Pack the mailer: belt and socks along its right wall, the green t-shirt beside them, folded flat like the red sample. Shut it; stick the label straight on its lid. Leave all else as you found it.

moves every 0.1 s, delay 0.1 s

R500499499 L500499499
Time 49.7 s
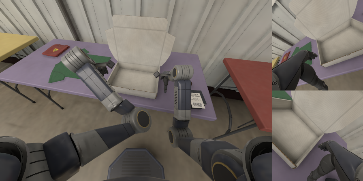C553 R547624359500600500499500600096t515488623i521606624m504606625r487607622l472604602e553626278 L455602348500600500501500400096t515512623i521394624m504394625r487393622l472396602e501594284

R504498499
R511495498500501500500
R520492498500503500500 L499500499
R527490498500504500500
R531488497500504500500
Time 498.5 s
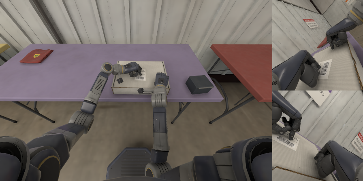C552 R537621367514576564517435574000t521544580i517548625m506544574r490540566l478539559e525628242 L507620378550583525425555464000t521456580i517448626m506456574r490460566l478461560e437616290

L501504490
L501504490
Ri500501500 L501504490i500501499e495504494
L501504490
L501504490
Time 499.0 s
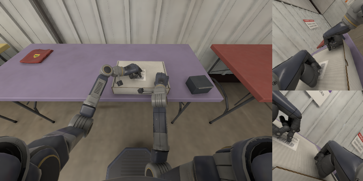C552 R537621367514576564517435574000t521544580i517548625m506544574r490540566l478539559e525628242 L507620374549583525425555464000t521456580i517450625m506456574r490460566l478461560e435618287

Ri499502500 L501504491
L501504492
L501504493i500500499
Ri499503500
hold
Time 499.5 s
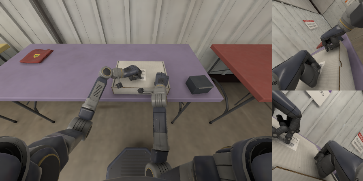C552 R537621367514576564517435574000t521544580i517549625m506544574r490540566l478539559e525628243 L507620370549583525425555464000t521456580i517450625m506456574r490460566l478461560e435620284

Ri499503500
Ri499503500 Li500499500
Ri499504500
L498504499
L495504498
Ri499504501 L491504498
L488504499i500501499
Ri499504501 L487504501
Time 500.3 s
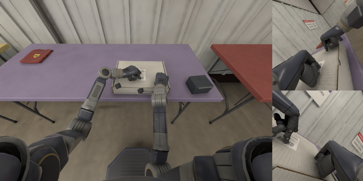C552 R537621367514576564517435574000t521544580i517550625m506544574r490540566l478539559e525628243 L505620369550583525425555464000t521456580i517448626m506456574r490460566l478461560e434621284

Ri499505501 L488504503i500502499
L492504507i500502499
L496504511i500502499
L499504514
L499504516
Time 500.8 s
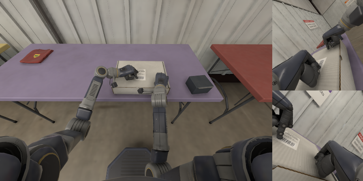C552 R537621367514576564517435574000t521544580i517551626m506544574r490540566l478539559e525628243 L500620371550583524425555464000t521456580i517450625m506456574r490460566l478461560e433620285

L500505516
Ri499503500 L500505515i499497500
L500505515
Ri499501500 L500505516
L501505515i499495501
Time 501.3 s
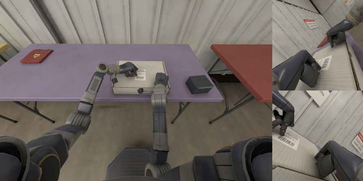C552 R537621367514576564517435574000t521544580i517551626m506544574r490540566l478539559e525628243 L500620379550583524425555464000t521456580i517453624m506456574r490460566l478461560e434616291

L501505515
Ri499502500 L501505515i499494501
L501505515i499494501
Ri500501500 L501505515i499493501
L501505515
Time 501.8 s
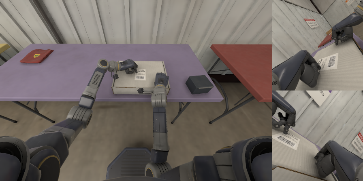C552 R537621367514576564517435574000t521544580i517551625m506544574r490540566l478539559e525628243 L500620386550583524425555464000t521456580i517452625m506456574r490460566l478461560e436611296

L502506514i499494501
L504505512i499494501
L508505507i499494501
L512506503
Ri499501500 L514506501i498492501
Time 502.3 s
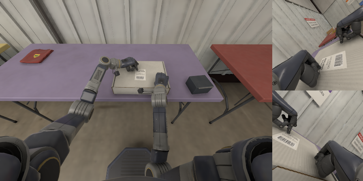C552 R537621367514576564517435574000t521544580i517551625m506544574r490540566l478539559e525628243 L501620392550583524425555464000t521456580i517451625m506456574r490460566l478461560e438606301

L516506500
L517506499
L517505499
L517505499i499494501
L516505498
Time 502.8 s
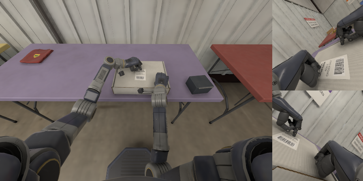C552 R537621367514576564517435574000t521544580i517550625m506544574r490540566l478539559e525628243 L508620393550583525425555464000t521456580i517448626m506456574r490460566l478461560e442606301

L514505496i499495501
L511505494e499503497
L507505490i499497500
L503505487
L502505485i500500499
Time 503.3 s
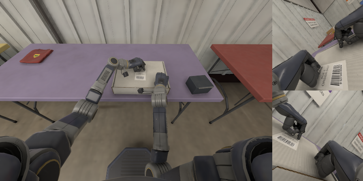C552 R537621367514576564517435574000t521544580i517550625m506544574r490540566l478539559e525628242 L513620391549583525425555464000t521456580i516446626m506456574r490460566l478461560e442607301

L501504485
L501504485i500501499
L501504485i500502499
L501504485i500502499
L501504485i500503499
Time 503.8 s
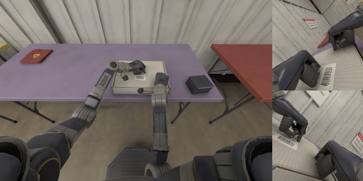C553 R537621367514576564517435574000t521544580i517550625m506544574r490540566l478539559e525628242 L514620383549583525425555464000t521456580i516446626m506456574r490460566l478461560e440612295

L501504485
L500504485i500503499
L500504485i500503499
L501504485
L501504485i500503499
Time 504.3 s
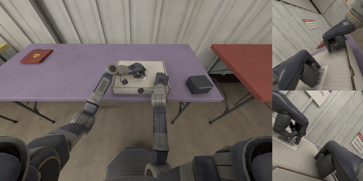C553 R537621367514576564517435574000t521544580i517550625m506544574r490540566l478539559e525628242 L513620376550583525425555464000t521456580i517448626m506456574r490460566l478461560e438617290

L501504486
L501505488i500502499
L501505491
L501504494
hold
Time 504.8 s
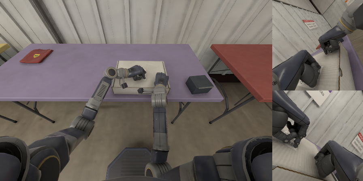C552 R537621367514576564517435574000t521544580i517550625m506544574r490540566l478539559e525628242 L513620370550583525425556464000t521456580i517449625m506456574r490460566l478461560e437620285

hold
hold
Ri499502500 L502498499i500501499
L501491499i500501499
L496484498499500501500
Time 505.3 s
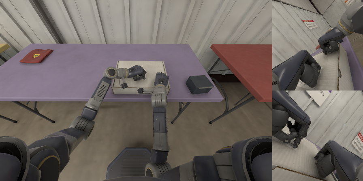C553 R537621367514576564517435574000t521544580i517550625m506544574r490540566l478539559e525628242 L514619369549584524425555464000t521456580i517453624m506456574r490460566l478461560e437620285

L489479497498500501500i500499500
L484479496e489494504
L482481496i500499500
L479483494i500499500
L477484493
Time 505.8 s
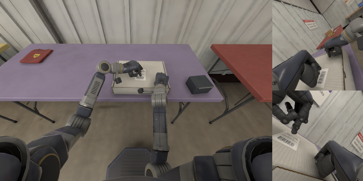C553 R537621367514576564517435574000t521544580i517550625m506544574r490540566l478539559e525628242 L506609367549584523424554463000t521456580i518454624m506456574r490460566l478461560e433618287

L476486492500498500500i500499500
L476489490500496500500
L476491489500495500500i500499500
L476492488500494500500
L476492487500493500500i499497501
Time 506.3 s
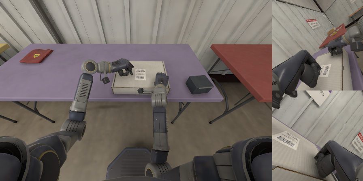C553 R537621367514576564517435574000t521544580i517550625m506544574r490540566l478539559e525628242 L492602362547584526427554458000t521456580i518455623m506456574r490460566l478461560e429619283

L476492487500492501500
L476493486499493501500i500498501
L476493486500493500500i500498501
L477493487500493500500
L477492487500493500500
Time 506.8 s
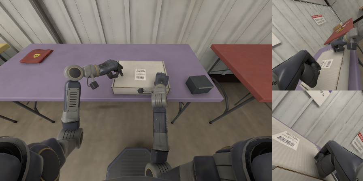C552 R537621367514576564517435574000t521544580i517550625m506544574r490540566l478539559e525628242 L478598354543584533434554448000t521456580i518453624m506456574r490460566l478461560e427623274

L476492487500493500500
L477493487499493501500
L481494489499494501500e494501492
Ri499502500 L487496493500496500500
L495498496
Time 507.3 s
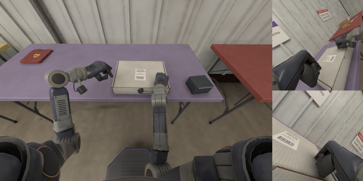C552 R537621367514576564517435574000t521544580i517550625m506544574r490540566l478539559e525628242 L465594348538584538441554440000t521456580i518453624m506456574r490460566l478461560e425626268

hold
L501500500
Ri499503500
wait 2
L502500501
L502500502
L502500501
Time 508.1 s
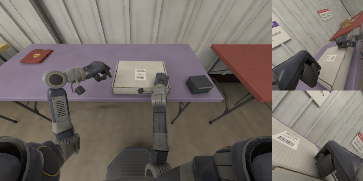C552 R537621367514576564517435574000t521544580i517551625m506544574r490540566l478539559e525628242 L464594347538584538441554440000t521456580i518453624m506456574r490460566l478461560e425626268

hold
hold
R501501501
R499495500498501500500
R496487497
R491481492499501500500i499502500
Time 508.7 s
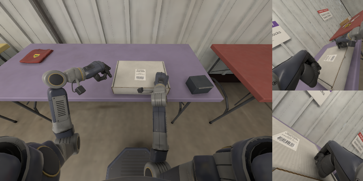C553 R537620366515577562518436575000t521544580i517550625m506544574r490540566l478539559e523627243 L464594347538584538441554440000t521456580i518453624m506456574r490460566l478461560e425626267

R488483486i500499500
R485489483i500501500
R484496480i500501500
R483500478i500499500
R482502477i500498500
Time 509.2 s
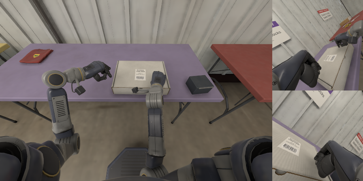C553 R530613359515577562518437575000t521544580i517549625m506544574r490540566l478539559e520626238 L464594347538584538441554440000t521456580i518453624m506456574r490460566l478461560e425626267

R481502476
R481503477i500499500
R482505478i500501500
R485508481501499500500
R488512485503498499500
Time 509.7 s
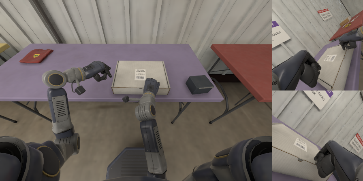C553 R519615347515577562518436575000t521544580i517547624m506544574r490540566l478539559e524626226 L465594347538584538441554440000t521456580i518453624m506456574r490460566l478461560e425626267

R491518489507497498500i500499500
R494522493510496498500
R496523496511496498500i500499500
R496524497511496498500i500501500
R497521497509496499500
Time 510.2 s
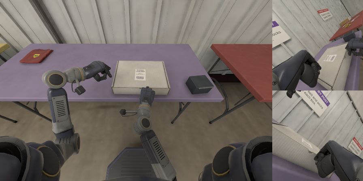C553 R515625342514567573512425566000t521544580i517547624m506544574r490540566l478539559e541629220 L464594347538584538441554440000t521456580i518453624m506456574r490460566l478461560e424626267

R498515498506497499500
R500508499503498500500
Ri500502501
R500500499500500500500
hold
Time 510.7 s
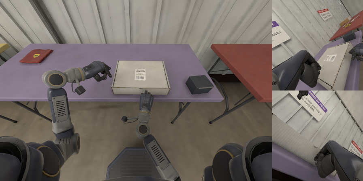C553 R513631342511559580507419558000t521544580i518546624m506544574r490540566l478539559e547629218 L464594347538584538441554440000t521456580i518453624m506456574r490460566l478461560e425626267

hold
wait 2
R501499498
hold
R500499499
hold
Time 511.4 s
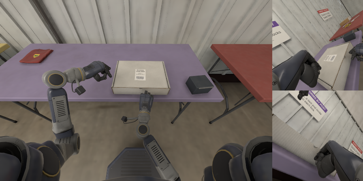C553 R513631342511559580507419558000t521544580i518548625m506544574r490540566l478539559e547629218 L464594347538584538441554440000t521456580i518453624m506456574r490460566l478461560e425626267

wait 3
R501499501
R501499503
R500499504
R500499504
R500499504501500500500
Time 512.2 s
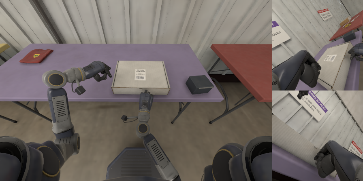C553 R513631343511559580507419558000t521544580i518548625m506544574r490540566l478539559e547630220 L464594347538584538441554440000t521456580i518453624m506456574r490460566l478461560e425626267

R500499505
R500499505
R500499505
R501499505
R501499505i499501500
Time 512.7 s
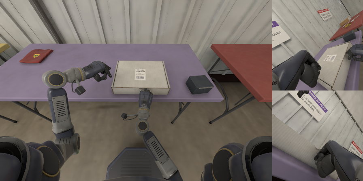C553 R513631346511558581507419558000t521544580i518547624m506544574r490540566l478539559e548631224 L464594347538584538441554440000t521456580i518453624m506456574r490460566l478461560e425626267

R500499505
R500499505i499502501
R501499505
R501499505
R500499505501500501500i499504501
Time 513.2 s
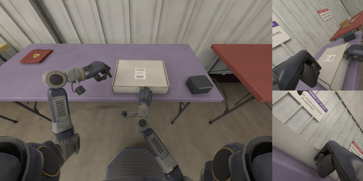C553 R513630349511558581507419558000t521544580i518545624m506544574r490540566l478539559e550632228 L464594347538584538441554440000t521456580i518453624m506456574r490460566l478461560e425626267

R500499505i499503501
R501499505i499502501
R501498505
R500499504i499503501
R500499503i499505501
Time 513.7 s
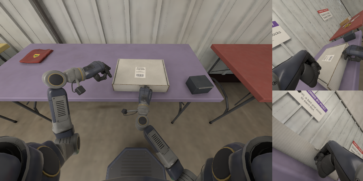C553 R513630352511558581508418557000t521544580i517546624m506544574r490540566l478539559e553634234 L464594347538584538441554440000t521456580i518453624m506456574r490460566l478461560e425626267

hold
R501499500
Ri499505502
hold
Ri499504501
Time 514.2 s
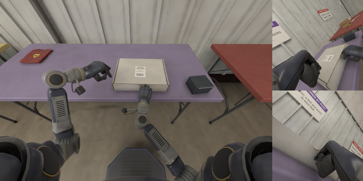C553 R512630353511558581508418557000t521544580i517547624m506544574r490540566l478539559e555634236 L464594347538584538441554440000t521456580i518453624m506456574r490460566l478461560e425626267

hold
hold
hold
Ri500499500
Ri500498500
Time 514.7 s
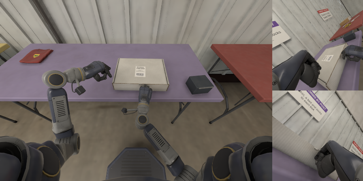C553 R512630353511557581508418557000t521544580i517551625m506544574r490540566l478539559e555634236 L464594347538584538441554440000t521456580i518453624m506456574r490460566l478461560e425626267

R501499497i501497499 L500499499
R501498491 L498498497500499500500
R502496484i500499500 L495496493501497500500
R505493478501499500500i500499500 L493494490502496499500
R507491476 L492494489502496499500
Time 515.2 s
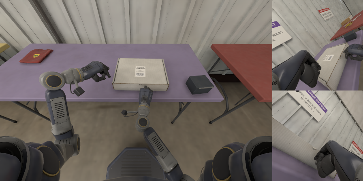C553 R513628349511557581508418557000t521544580i517548625m506544574r490540566l478539559e550633229 L463593345537584540443555439000t521456580i518453624m506456574r490460566l478461560e425626266

R510488478499500500500i500499500 L491494489501496499500
R514484482 L491495489501495499500
R517481487499500500500 L491495489502495499500
R518479490499500500500 L491494489502495499500
R519477492498500500500e487490486 L491494488502495499500
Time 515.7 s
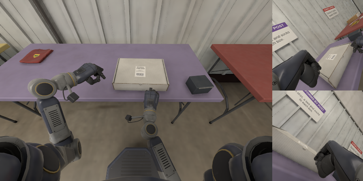C553 R520620339510559580507419558000t521544580i517547624m506544574r490540566l478539559e543626212 L457590340535581546450558436000t521456580i518453624m506456574r490460566l478461560e427628261

R520476492e494494491 L491495488502495499500
R520476492499500500500e501498496 L491496489501496499500
R520477492498500500500e504500499 L491496489501496499500
R520477493498500500500 L491496488502495499500
R519477493498500500500 L491496488502495499500
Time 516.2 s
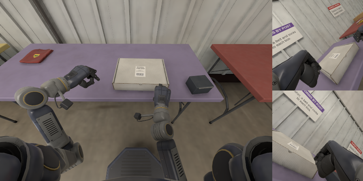C553 R531608335510562578507421561000t521544580i517547624m506544574r490540566l478539559e540623207 L452588334533579552457561433000t521456580i518453624m506456574r490460566l478461560e429630257

R520477492 L491495488502495499500
R519478492498500500500 L491495489501495499500
R514482494 L493497491501496499500
R509488496 L496498494
R505495497 L498499497
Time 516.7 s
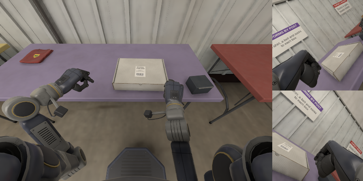C553 R540597332510564576507423563000t521544580i517547624m506544574r490540566l478539559e546626211 L447586329529577557465564432000t521456580i518453624m506456574r490460566l478461560e433632253

hold
R500499499500500501500
L501499499
R501500500500500500500
hold
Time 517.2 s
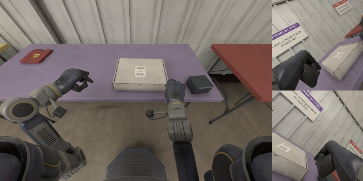C553 R540596332509564576508423564000t521544580i517547624m506544574r490540566l478539559e547627212 L447586329530577557464564432000t521456580i518453624m506456574r490460566l478461560e433632252

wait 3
L500499498
hold
L500499498
hold
L500499499
hold
Rt500500504i499506502m500500501
Rt499496522i498520504m499502515r500498508l500499502
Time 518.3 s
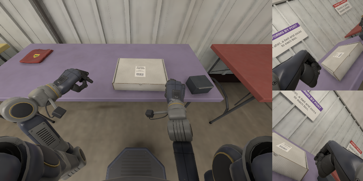C553 R541596332509564576508423564000t521544580i517547624m506544574r490540566l478539559e547627212 L447585328530577557464564432000t521456580i518453624m506456574r490460566l478461560e432632253

Rt497476541i500541504m498516537r499505532l500498519
Rt495453539i501546500m498549547r498536553l498515542
Rt496451523i503537498m499558535r498565546l495551545
Rt498466505i502524495m500547514r499561523l493562526
Rt499483498i504513497m500520501r500531503l497546504
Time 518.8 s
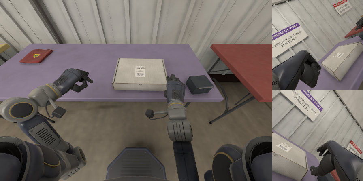C553 R541596332509564576508423564068t516505625i517593628m504584624r488570619l476552602e547627212 L447585329530577557464564432000t521456580i518453624m506456574r490460566l478461560e432632253

Rm500508499r500512498l500520494
Rl500510495
hold
Lt500500507i499491502m500500504r500500501
Rr500501500 Lt498508528i499473505m499496521r500502513l501502505
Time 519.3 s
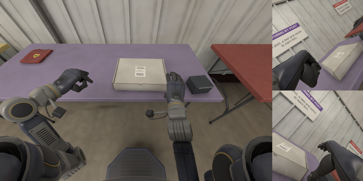C553 R541596332509564576508423564096t515488623i521604625m504606625r488606622l472603603e547627212 L447585329530577557464564432000t521456580i518453624m506456574r490460566l478461560e432632253

Lt495531543i499455503m498475543r499490539l500500526
Lt495553535i502454500m498452545r497454554l497475546
Lt496549517i505465495m499443529r498436541l493441539
Lt499526502r499445517l494437517
Lt500510498r500476501l498460499
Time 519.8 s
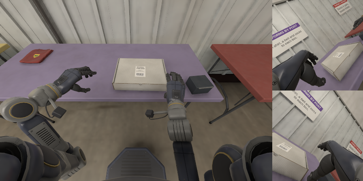C553 R541596332509564576508423564096t515488623i521604625m504606625r488607622l472604602e547627212 L447585329530577557464564432078t515501625i519403627m504414625r488424622l475440606e432632253

Lt500504499m500493500r500489498l500486495
Ll501496498
Lm500498500l500496498
Ll500498499
Ll500498499
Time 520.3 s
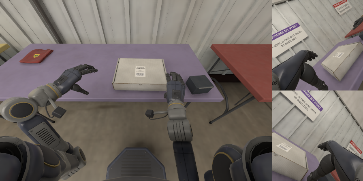C553 R541596332509564576508423564096t515488623i521604625m504606625r488607622l472604602e547627212 L447585329530577557464564432096t515512623i521395624m504394626r487394622l472398603e432632253

hold
hold
hold
hold
hold
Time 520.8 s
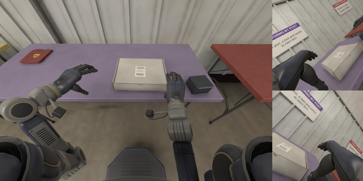C553 R541596332509564576508423564096t515488623i521604625m504606625r488607622l472604602e547627212 L447585329530577557464564432096t515513623i521395624m504394625r487394622l472396602e432632253

hold
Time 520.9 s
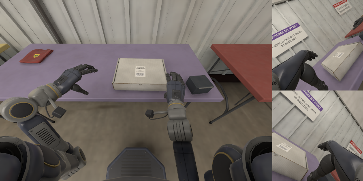C553 R541596332509564576508423564096t515488623i521604625m504606625r488607622l472604602e547627212 L447585329530577557464564432096t515513623i521395624m504394625r487394622l472396602e432632253

hold
hold
hold
hold
hold
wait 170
done
